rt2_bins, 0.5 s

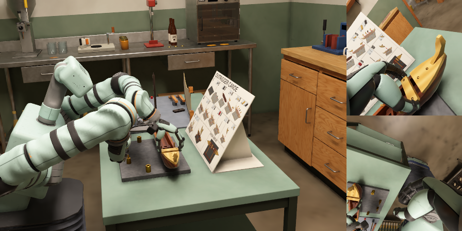R 403 -386 232, 31 93 -20, -43 -5 -90, 20, tips 13 23 105, 20 55 105, 5 56 105. L 563 -129 92, 0 2 -100, -100 1 0, 56, tips 12 -6 104, 19 -74 105, 6 -75 105. Base. Camera 357 -1330 626, 17 93 -32, 98 -20 -5

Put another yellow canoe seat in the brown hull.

0 128 128 128 128 128 128 191 128 128 128 128 128 128 128 128 128 128 128 128 128 128 128 31 128 141 128 128 119 128 128 120 128 128 128 128
